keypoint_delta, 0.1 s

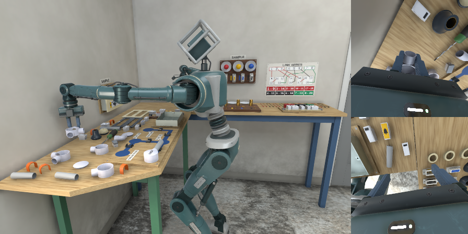R 51 276 1698, -5 100 1, 11 0 99, 110. L -543 330 1039, 0 100 -1, 98 0 21, 29. Base. Camera 1277, -1 26 96, 100 4 0

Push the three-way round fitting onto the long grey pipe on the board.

R500499499499501500499501500 L500500498472501495527501507 B492507546
